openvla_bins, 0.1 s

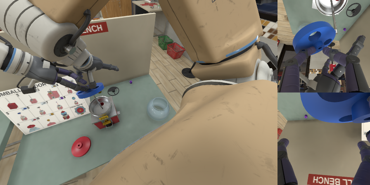R -185 -92 433, -10 4 99, -97 22 -11, 126, tips 0 -84 141, 0 83 141. L -212 -37 360, 46 21 86, -62 -62 48, 14, tips 0 6 141, 0 -25 148. Base. Head -44 53. Camera 665, 0 -60 -80

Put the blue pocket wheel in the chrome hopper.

128 128 128 128 128 128 255 128 128 128 128 128 128 125 125 132 128 128 128 0 128 128 128 128 128 128 128 128 128 128 128
